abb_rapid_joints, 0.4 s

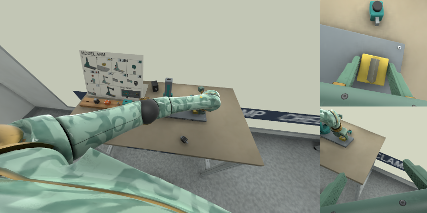R joints 143 18 98 127 31 133 122, 290 -471 353, 77 40 -50, 61 -69 38, 110. L joints 63 -12 -73 46 51 -89 100, 584 -46 38, 44 11 -89, 23 -97 0, 52. Torso joints 370. Base. Head 21 52. Camera 126 26 580, 57 22 -79, 36 -93 0
T_ROB_R: MoveAbsJ [142.8,18.0,97.7,126.5,31.4,132.8,122.2], vmax, fine, tool0;
T_ROB_R: g_MoveTo 110.0;
T_ROB_L: MoveAbsJ [62.6,-11.5,-72.5,46.4,51.2,-89.2,99.5], vmax, fine, tool0;
T_ROB_L: g_MoveTo 52.3;
Set_torso [370.2];
Set_base [0.0,0.0,0.0];
Set_head [21.0,52.1];

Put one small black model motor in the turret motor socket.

T_ROB_R: MoveAbsJ [142.7,18.0,97.7,126.6,31.4,132.8,122.2], vmax, fine, tool0;
T_ROB_L: MoveAbsJ [62.7,-11.4,-72.1,46.6,51.7,-89.8,99.4], vmax, fine, tool0;
T_ROB_L: g_MoveTo 72.0;
